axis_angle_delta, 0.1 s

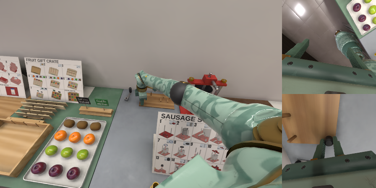R 587 -315 27, 0 0 -100, -93 36 0, 23. L 301 443 342, 1 0 -100, 0 -100 0, 110. Base. Camera 116 -40 626, 63 -36 -69, -49 -87 0

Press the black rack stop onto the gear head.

right position: -0.3 -0.6 2.5; rotation: 0.69 0.71 -0.14 0.1; gripper: 0.0
left position: 0.0 0.0 0.0
base: 0.0 0.0 0.0
